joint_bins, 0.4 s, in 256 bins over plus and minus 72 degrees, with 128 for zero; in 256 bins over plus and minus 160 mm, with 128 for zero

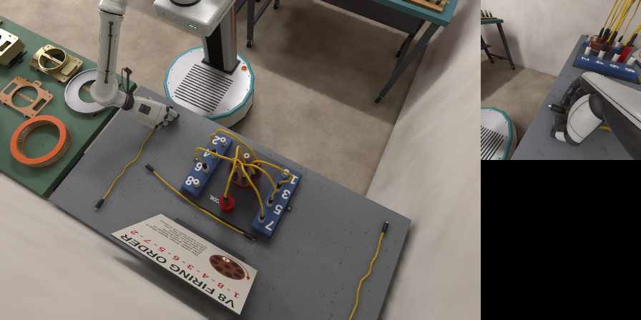R joints -5 59 75 -113 -87 107, 571 195 -2, -44 0 -90, 0 100 0, 12, tips 25 43 154, 25 91 156, 9 62 105, -14 57 94, -30 55 85. Torso joints 564. Base. Camera 1017 802 1129, -32 -18 -93, -47 88 -1

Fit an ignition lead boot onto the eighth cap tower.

128 128 128 128 128 128 7 128 130 128 128 124 128 128 128 128 128 128 128 128 128 128 128 128 128 128
